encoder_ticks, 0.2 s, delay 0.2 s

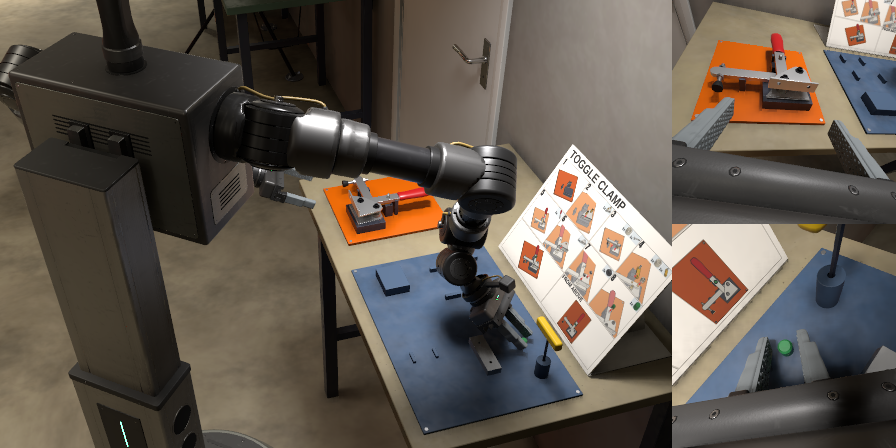R joints 61 64 -123 90 -63 -53 44, 282 -691 888, -3 -74 -67, -100 4 -1, 29. L joints 29 16 -67 93 -13 -21 -144, 489 -107 965, 43 -81 -40, -88 -47 0, 105. Torso joints 912. Camera -900 -823 2086, 71 33 -62, 41 -91 -2
2747,2780,649,3076,1333,1443,2552,29,2382,2232,1287,3110,1902,1803,410,105,912

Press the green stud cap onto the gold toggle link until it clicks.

2746,2782,648,3070,1351,1451,2534,7,2382,2231,1287,3109,1902,1803,409,105,912
